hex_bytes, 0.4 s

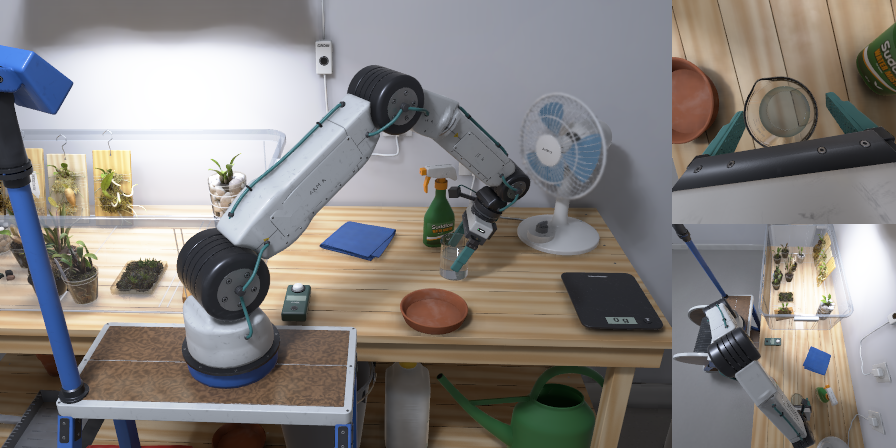R 269 816 1392, -47 88 5, 10 0 99, 110. Camera 873, -1 46 89, 100 2 0

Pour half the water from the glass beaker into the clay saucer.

7F77FE8758008008005D1
